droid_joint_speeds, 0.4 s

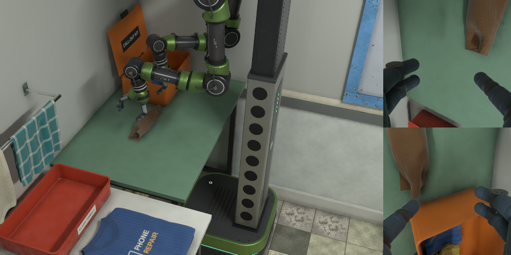R joints -41 3 96 10 -109 44, 413 42 153, 44 0 -90, 90 0 44, 70, tips 0 -44 146, 12 43 147, -12 43 147. L joints 9 -12 111 -2 -113 -10, 413 270 153, 44 0 -90, -90 0 -44, 70, tips 0 44 146, 12 -43 147, -12 -43 147. Torso joints 799. Base. Camera -426 1826 1401, 27 -75 -60, -94 -34 1

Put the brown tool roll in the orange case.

[-0.01, -0.01, 0.02, 0.00, 0.00, 0.01, 0.44, 0.000, 0.000, 0.000, 0.000, 0.000, 0.000, 0.000, 0.000, 0.000, 0.00, -0.02, 0.02, 0.00, 0.00, 0.00, 0.44, 0.000, 0.000, 0.000, 0.000, 0.000, 0.000, 0.000, 0.000, 0.000, 0.000, 0.002, 0.000, 0.000]
